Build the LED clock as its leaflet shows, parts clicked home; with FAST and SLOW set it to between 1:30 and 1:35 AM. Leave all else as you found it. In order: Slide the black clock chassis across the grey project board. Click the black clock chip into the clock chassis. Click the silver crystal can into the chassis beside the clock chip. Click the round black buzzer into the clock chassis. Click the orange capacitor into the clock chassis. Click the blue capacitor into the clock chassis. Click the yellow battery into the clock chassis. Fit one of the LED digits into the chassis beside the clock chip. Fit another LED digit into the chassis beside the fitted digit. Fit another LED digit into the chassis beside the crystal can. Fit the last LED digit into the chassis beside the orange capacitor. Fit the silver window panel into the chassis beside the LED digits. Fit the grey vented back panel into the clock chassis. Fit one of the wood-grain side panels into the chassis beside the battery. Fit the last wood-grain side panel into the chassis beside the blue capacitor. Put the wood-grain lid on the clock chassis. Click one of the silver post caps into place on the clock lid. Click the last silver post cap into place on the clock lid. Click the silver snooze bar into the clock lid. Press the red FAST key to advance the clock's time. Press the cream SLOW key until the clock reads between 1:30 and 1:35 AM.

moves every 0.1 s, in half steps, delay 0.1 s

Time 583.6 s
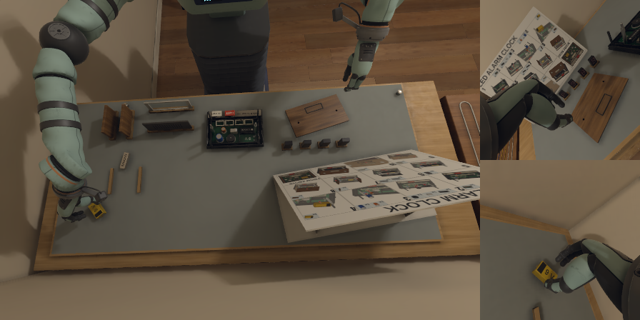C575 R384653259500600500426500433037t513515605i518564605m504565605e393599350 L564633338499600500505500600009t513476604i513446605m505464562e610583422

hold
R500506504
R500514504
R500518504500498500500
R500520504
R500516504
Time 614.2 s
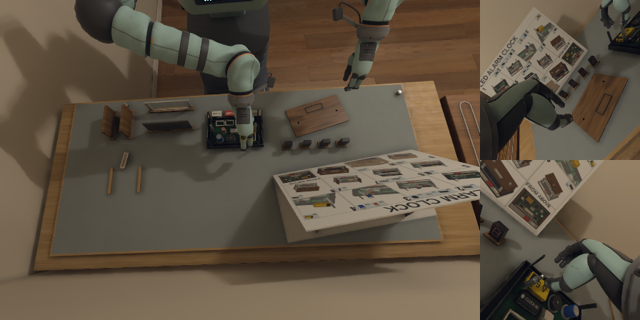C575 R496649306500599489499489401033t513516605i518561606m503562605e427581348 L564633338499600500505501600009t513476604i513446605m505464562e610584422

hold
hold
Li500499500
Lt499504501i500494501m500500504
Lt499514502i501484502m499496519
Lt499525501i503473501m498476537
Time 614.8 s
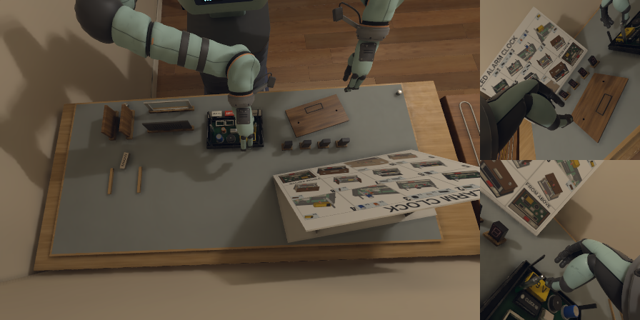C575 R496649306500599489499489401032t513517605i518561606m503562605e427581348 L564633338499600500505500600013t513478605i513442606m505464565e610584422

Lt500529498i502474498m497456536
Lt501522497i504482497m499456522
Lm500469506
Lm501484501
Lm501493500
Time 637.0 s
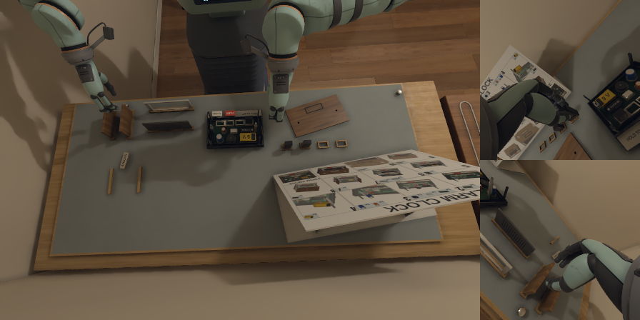C575 R404633332500600500513500401032t513517605i518561606m503562605e350585410 L512629317500600500497500600008t513471605i519452606m504450605e583582368

L441512519
L448516518
L456518515
L463522513
L468524513
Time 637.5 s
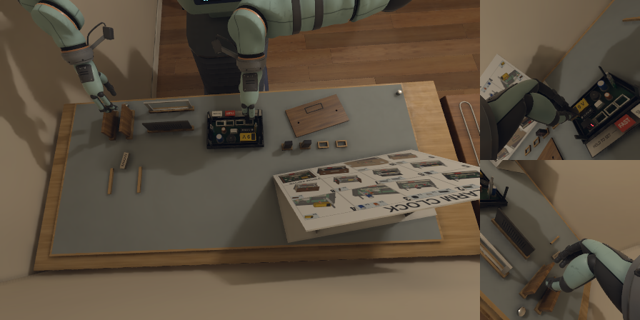C575 R403633332500600500513500401032t513517605i518561606m503562605e350585410 L496634322500600500497500600008t513471605i519452606m504450605e570581360

L474530511
L480534510
L488538507
L493540504
L498532504
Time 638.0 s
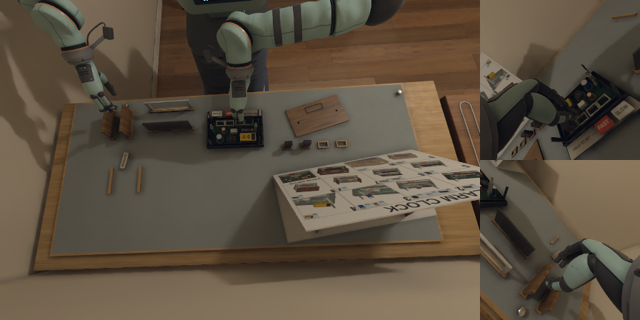C575 R403633332500600500513500401032t513517605i518561606m503562605e350585410 L490644324500600500497500600008t513471605i519452606m504450605e563585355

L501520502
L501508502
L502500503
hold
hold
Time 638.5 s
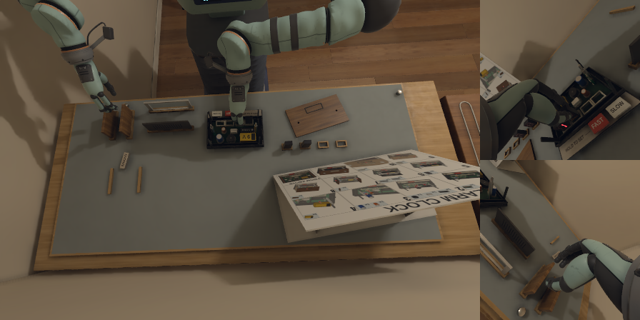C575 R404633332500600500513500401032t513517605i518561606m503562605e350585410 L490648324500600500497500600008t513471605i519452606m504450605e562589354

hold
hold
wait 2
L504496502
hold
hold
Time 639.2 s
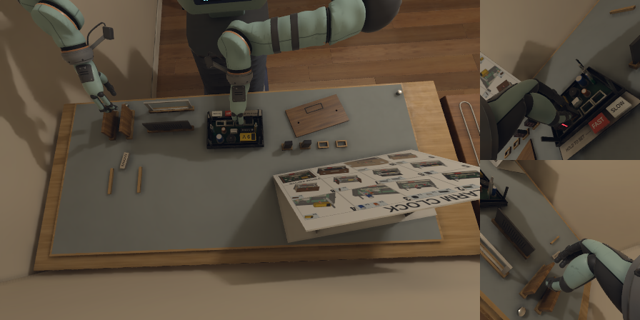C575 R403633332500600500513500401032t513517605i518561606m503562605e350585410 L490648324500600500497500600008t513471605i519452606m504450605e563589354

L501498502
hold
L504498502501496502500
L504500502502492503500
L504504502
L504506502
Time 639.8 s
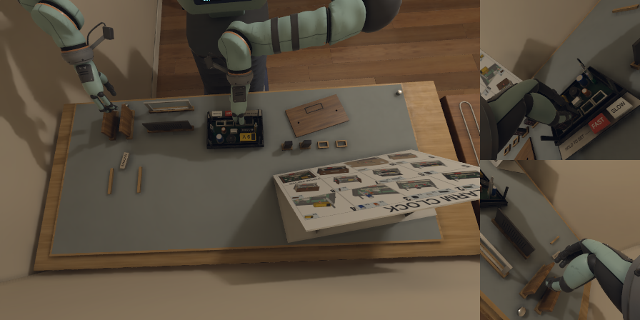C575 R404633332500600500513500401032t513517605i518561606m503562605e350585410 L490649324499600501494499600008t513471605i519452606m504450605e563589354

L502506503498498501500
L501504502
L501504502500500500500
L501506502
L501506502
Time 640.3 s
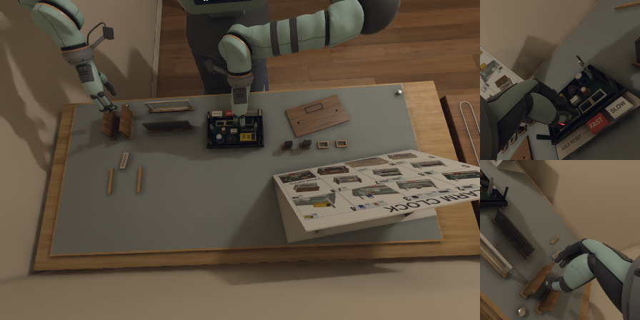C575 R403633332500600500513500401032t513517605i518561606m503562605e350585410 L490651324498600501492499600008t513471605i519452606m504450605e562590354

L502504503
hold
hold
hold
hold
hold
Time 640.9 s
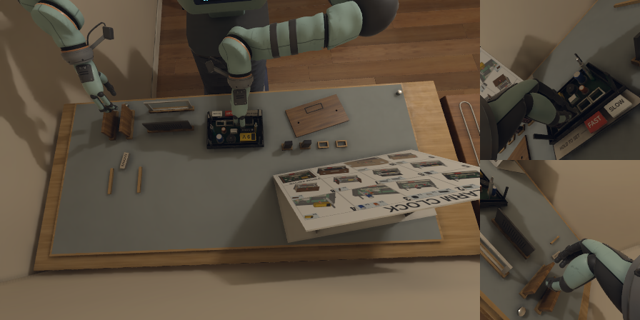C575 R403633332500600500513500401032t513517605i518561606m503562605e350585410 L490652324498600501493499600008t513471605i519452606m504450605e562591354

Lt501494499i499504499m500501500
L501498502t499500500i500501500m500501500
Lt500501500i500499500m500499500
Lt500502500i500499500m500498500
Lt501502500i500498500m500497500
Lt500502500i500497500m500497500
Lt500504499i500492499m500495500
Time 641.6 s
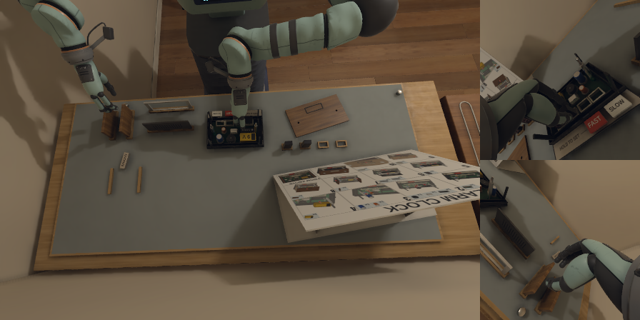C575 R404633332500600500513500401032t513517605i518561606m503562605e350585410 L490652324498600501493499600013t513474605i519450607m504448605e562591354

Li499494499m500497500
Lt500502499
Li499500500
hold
hold
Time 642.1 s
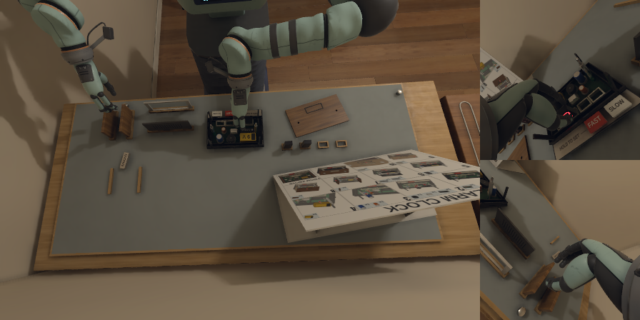C575 R404633332500600500513500401032t513517605i518561606m503562605e350585410 L490652324498600501493499600021t513477604i518444606m504444605e562591354

L501490502
L501476502
L501468502
L502472503
L504480502
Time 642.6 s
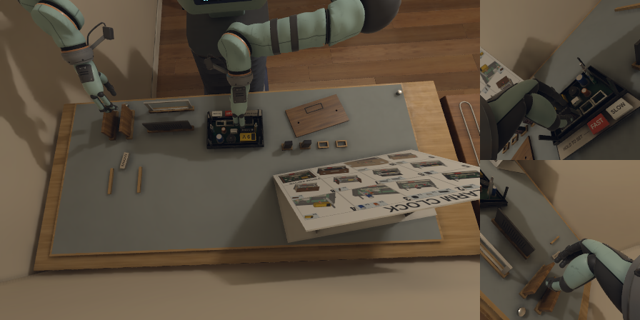C575 R404633332500600500513500401032t513517605i518561606m503562605e350585410 L490648324498600501493499600020t513477604i517445606m504444605e562588354

hold
L501496502
hold
hold
hold
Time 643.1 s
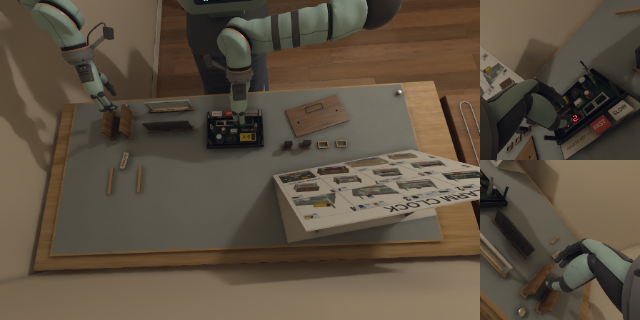C575 R404633332500600500513500401032t513517605i518561606m503562605e350585410 L490646324498600501493499600020t513477604i517445606m504444605e563587355

L504484502t499502501i500498500m500498500
L505472501t499502501
L509470499t500501500
L517472497
L528476492500502500500
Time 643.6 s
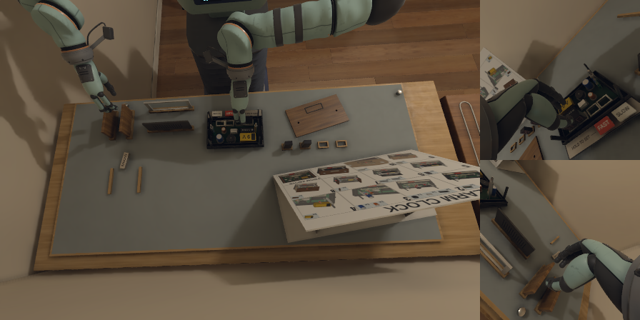C575 R404633332500600500513500401032t513517605i518561606m503562605e350585410 L491642324498600501493499600024t513479605i517443606m504442605e564585356

L536482490
L546486486
L552488482
L565492479499502498500
L578496474
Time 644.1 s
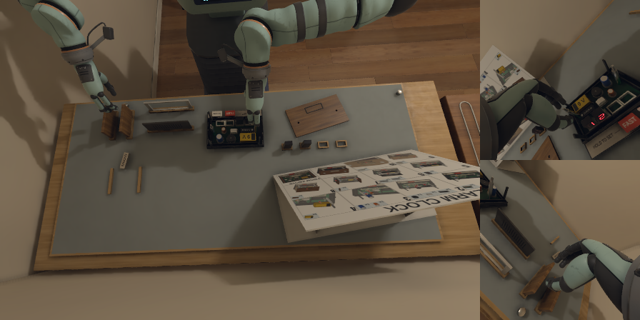C575 R404633332500600500513500401032t513517605i518561606m503562605e350585410 L501638320498600501494499600024t513479604i517443606m504442605e574584361

L586496471
L589496469
L584500472499502498500
L576502475
L565506479
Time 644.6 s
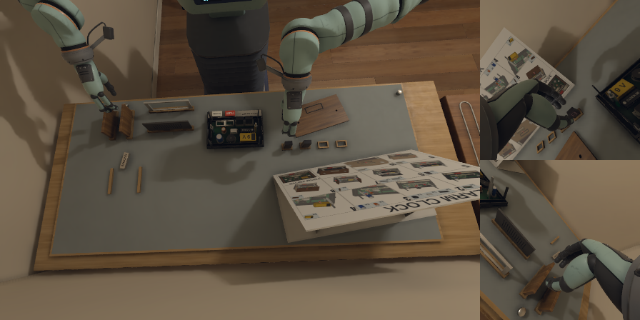C575 R404633332500600500513500401032t513517605i518561606m503562605e350585410 L524638311499600501495499600024t513479604i517443606m504442605e589589371

L552508482
L543514486
L533518489499502498500
L523522495
L515524498
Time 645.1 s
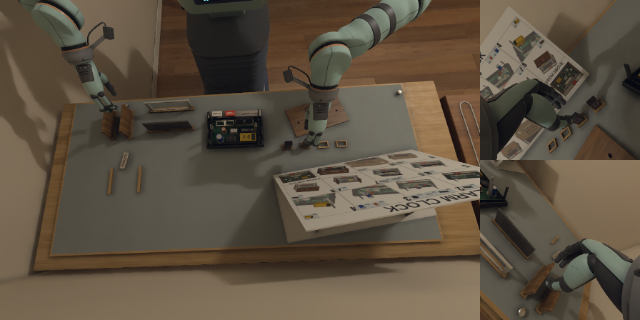C575 R404633332500600500513500401032t513517605i518561606m503562605e350585410 L538642306500600500496500600024t513479604i517443606m504442605e596592377

L507522500
L501516502
L499508503
hold
L499498503
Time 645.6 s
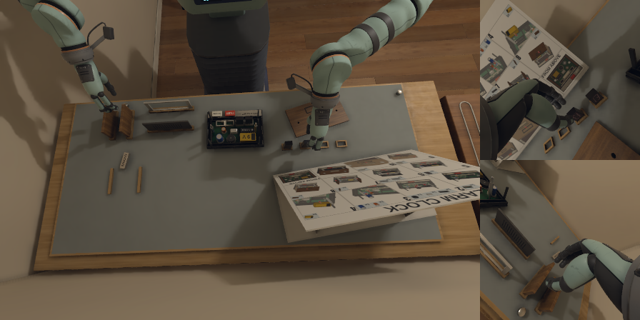C575 R404633332500600500513500401032t513517605i518561606m503562605e350585410 L540648306500600500497500600024t513479604i517443606m504442605e597595377

hold
hold
hold
L500506500
L499516498499500503500
L499522498
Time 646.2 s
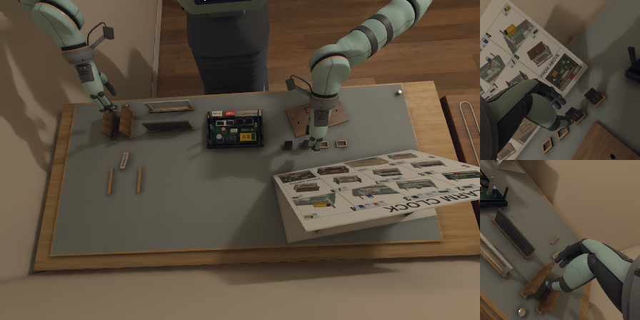C575 R404633332500600500513500401032t513517605i518561606m503562605e350585410 L540649305500600500497500600024t513479604i517443606m504442605e596595377

L500522500
L501516502
L499512503
L499506503
hold
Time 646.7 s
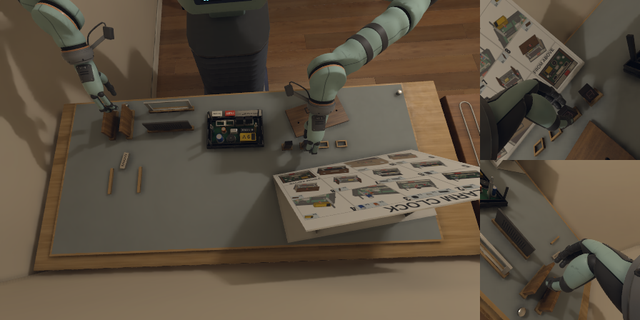C575 R404633332500600500513500401032t513517605i518561606m503562605e350585410 L540655305499600500497500600024t513479604i517443606m504442605e596598376

hold
Lt500497500i500505500m500503500
Lt500495500i500507500m500505500
Lt500495500i500507500m500505500
Lt500495500i500507499m500505500
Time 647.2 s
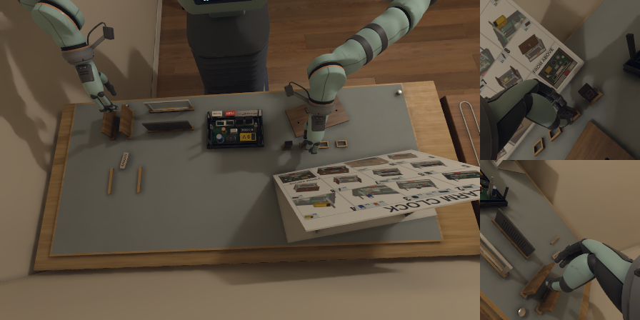C575 R404633332500600500513500401032t513517605i518561606m503562605e350585410 L540655305499600500497500600016t513476605i517448606m504446606e596598376

Lt500496500i500507499m500505500
Lt500496500i500507500m500506500
Lt500501500i500501500m500506500
Lt500497499i500503498m500501499
Lt500492498i500507497m500501499
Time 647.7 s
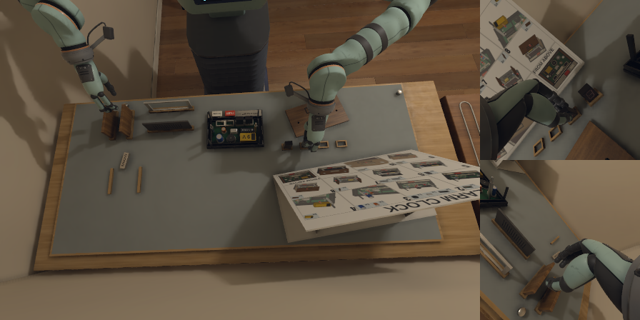C575 R404633332500600500513500401032t513517605i518561606m503562605e350585410 L540654305499600500497500600010t513475605i518453607m504452606e596598376

Lt501487497i500507497m500501499
Lt501488497m500502499
Li499507497
Lt501490497i499508497
hold
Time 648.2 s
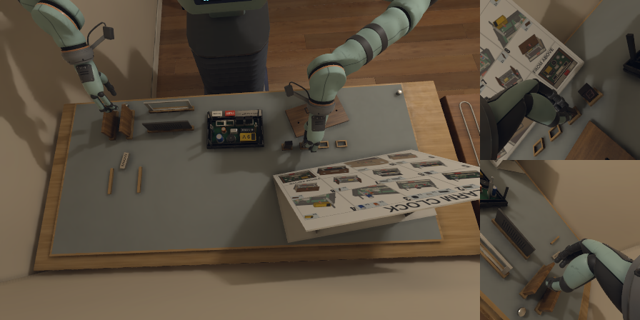C575 R404633332500600500513500401032t513517605i518561606m503562605e350585410 L540655305499600500497500600008t513473605i518453606m504451605e596598376

hold
hold
L501486502
L499476503
L499466503
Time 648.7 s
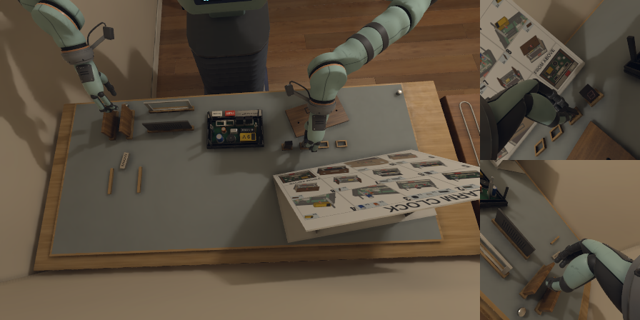C575 R404633332500600500513500401032t513517605i518561606m503562605e350585410 L540652305499600500497500600008t513473605i518453606m504451606e596597376

L499460503
L493452504500498500500
L488448507
L484450508
L479454508
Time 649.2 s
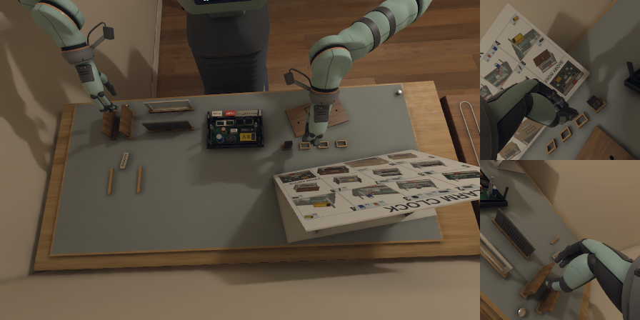C575 R404633332500600500513500401032t513517605i518561606m503562605e350585410 L538641306499600500496500600008t513473605i518453606m504451606e596593377

L474460511
L470466512
L463470513
L460474515
L457478517e473482479
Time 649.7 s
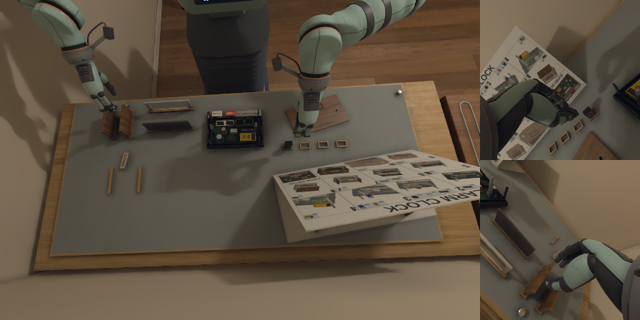C575 R404633332500600500513500401032t513517605i518561606m503562605e350585410 L529632308499600500496500600008t513473605i518453606m504451606e592588374

L452482517e470480478
L448484518499500498500
L444488520
L439492523500500500500
L435496523
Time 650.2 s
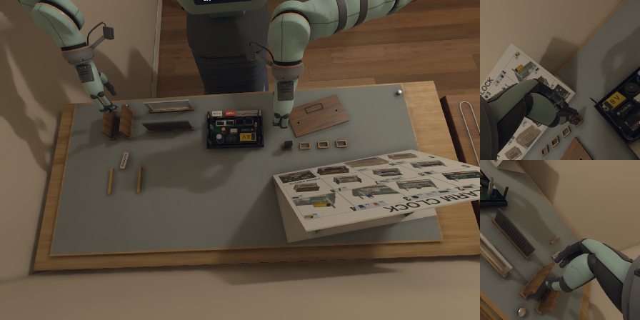C575 R404633332500600500513500401032t513517605i518561606m503562605e350585410 L514629313500600500495501600008t513473605i518453606m504451606e583583368

L431500525
L430504527
L435508523
L441512522
L450516518
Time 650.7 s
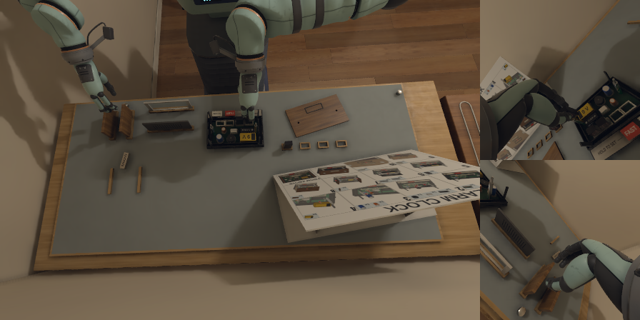C575 R403633332500600500513500401032t513517605i518561606m503562605e350585410 L495631319500600500495500600008t513473605i518453606m504451606e569580360

L458520516
L464522515
L471524513
L477530509
L484536508
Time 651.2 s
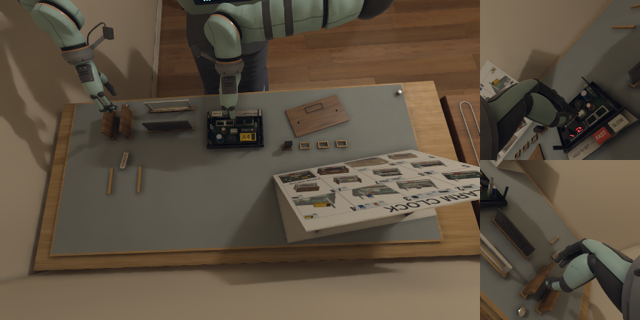C575 R403633332500600500513500401032t513517605i518561606m503562605e350585410 L484638323500600500495500600008t513473605i518453606m504451606e558581355

L488538507
L494538506500498500500
L498530504
L499520503
hold
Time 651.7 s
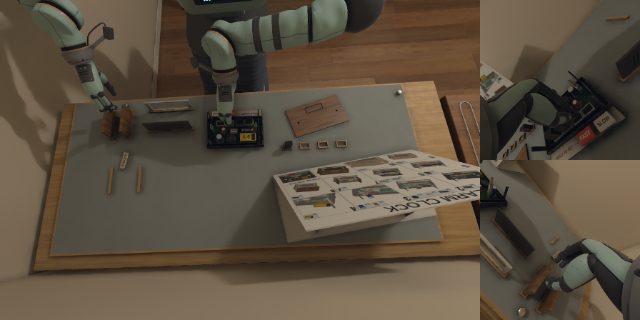C575 R403633332500600500513500401032t513517605i518561606m503562605e350585410 L481648323501600500495500600008t513473605i518453606m504451606e553587352

L504500502
hold
Lt502490497i499509497
hold
hold
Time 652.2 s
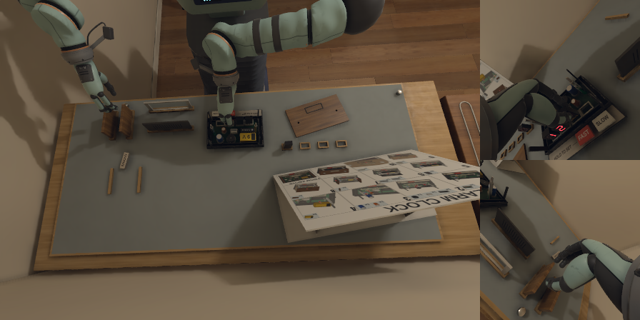C575 R403633332500600500513500401032t513517605i518561606m503562605e350585410 L482649323500600500495500600008t513473605i518453606m504451606e553587352

L503498501507500500500
L504500502512500500500
L504502502507500500500
L503504501
L501504502
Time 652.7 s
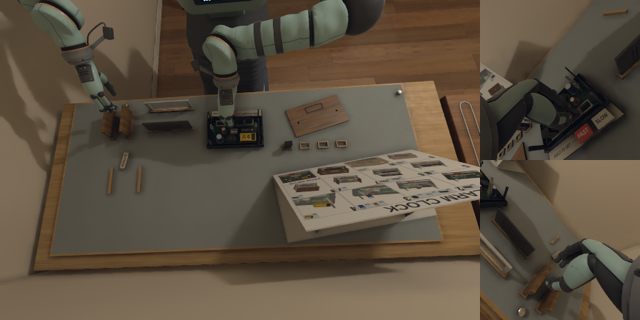C575 R404633332500600500513500401032t513517605i518561606m503562605e350585410 L482650323500600506495495600008t513473605i518453606m504451605e554588352

L502504503
L502504503
L501506502
L501506502
L501504502
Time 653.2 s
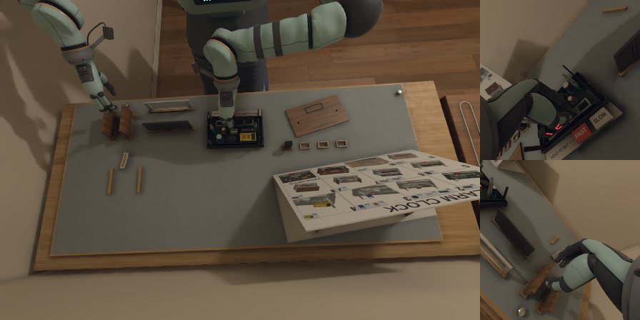C575 R403633332500600500513500401032t513517605i518561606m503562605e350585410 L482652323500600505495495600008t513473605i518453606m504451605e554589351

hold
hold
hold
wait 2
Lt501495499i499504499m500501500
L501496502t500499500i500501500m500501500
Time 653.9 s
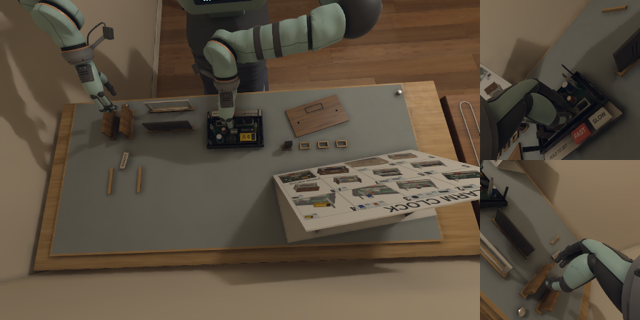C575 R404633332500600500513500401032t513517605i518561606m503562605e350585410 L482652323500600505495495600008t513473605i518453606m504451605e553590351

Lt500501500i500499500m500499500
L501496502t500502500i500499500m500498500
L501484502t500502500i500498500m500497500
L501470502t500503500i500497500m500497500
L502468503t500504500i500492499m500495500
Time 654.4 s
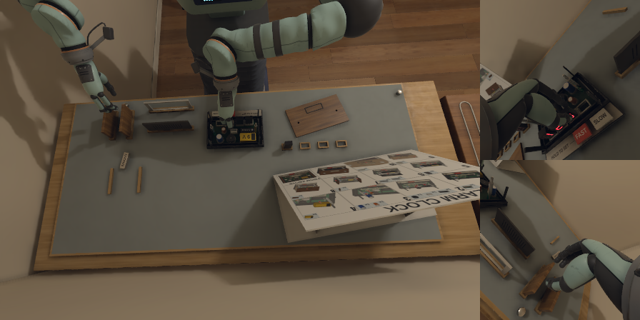C575 R404633331500600500513500401032t513517605i518561606m503562605e350585410 L482650323500600506495494600013t513475605i518451607m504449606e553589352

L502474503t500502500i500493499
L501486502t500500499i500496499
L501494502
hold
hold
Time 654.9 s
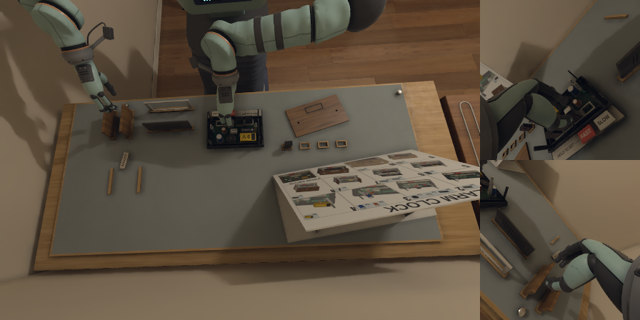C575 R403633332500600500513500401032t513517605i518561606m503562605e350585410 L482646323500600506495495600020t513477604i518444605m504444606e554586352

hold
R502490503 L502490503
R500476504e502480499 L502476503e496476509
R500458504498500501500e503456501 L502458503e494452518
R501446506e503444501 L501444506497500499500e492442521
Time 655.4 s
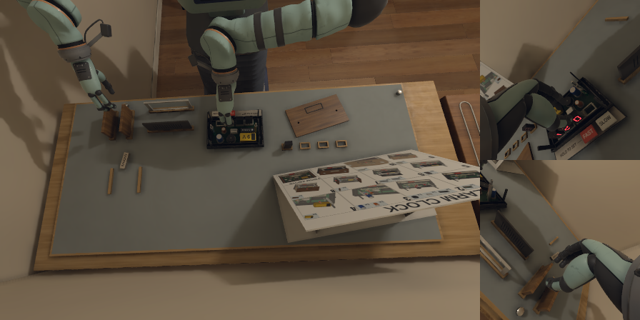C575 R403629331500600500513500401032t513517605i518561606m503562605e350583410 L482643323500600505495495600020t513477604i518444605m504444606e554583353

R502444508e503448498 L501446506e494448520
R504454502e504454495 L501456502e496458516
R502466496e503460493 L503466498e497468514
R502468499e501466495 L503470498e497472511
R501466502e500472496 L503468501e497470511
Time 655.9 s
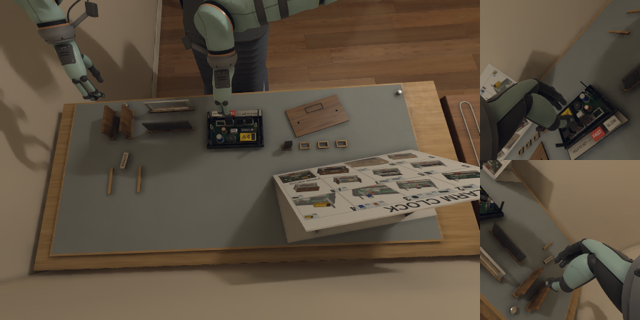C575 R403617332500600499513499401032t513517605i518561606m503562605e351570411 L482630324501600504495496600020t513477604i518444605m504444606e552568359

R502466503e499478494 L500468504501500502500e496470512
R502470503e498480492 L502470503e495474510
R502476499e498478489 L503474501e495476510
R502488499502500499500 L502488499e494484506
Le496498500
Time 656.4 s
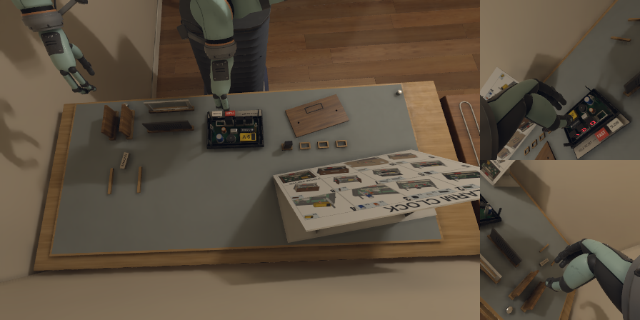C575 R403609332500600500513500401032t513517605i518561606m503562605e350562411 L482623323501600505494495600020t513477604i518444605m504444606e551559362

hold
L503494501500500500500
L502494503
R502494503 Lt500501500i500499500m500499499
L502488503t500502500i500498500m500498499
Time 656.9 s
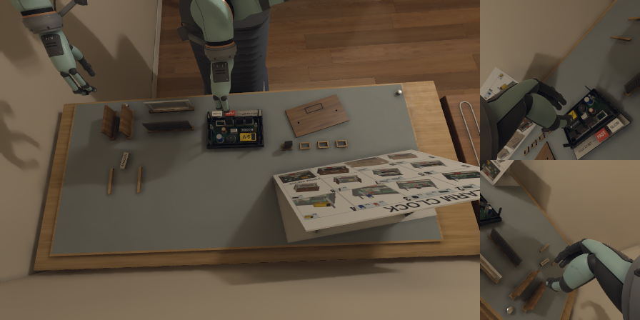C575 R403610331500600500513500401032t513517605i518561606m503562605e350562410 L482624323501600506495494600020t513477604i518444605m504444606e551559362

L504476502m500498500
L514472496
L527476491
L546482484
L566488478498500501500
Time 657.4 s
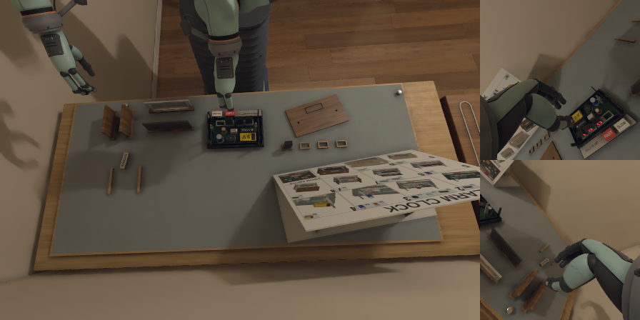C575 R403610331500600500513500401032t513517605i518561606m503562605e350562410 L486619322501600506495495600024t513479604i518442605m504442605e554557364

L578494474
L578496471497500499500
L570498473
L557498479497502499500
L551502483
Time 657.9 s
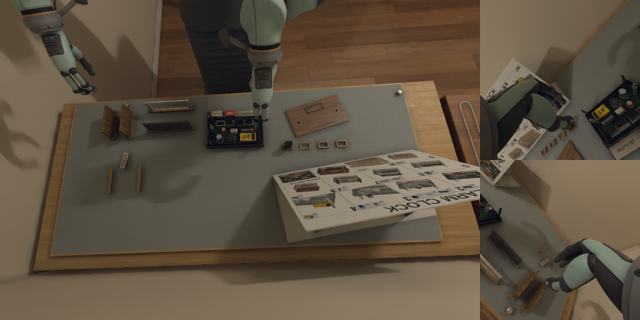C575 R404610331500600500513500401032t513517605i518561606m503562605e350562410 L505618314500600504495496600024t513479604i518442605m504442605e569559368

L544504485
L543510486
L543516486498500501500
L539520488
L531522490
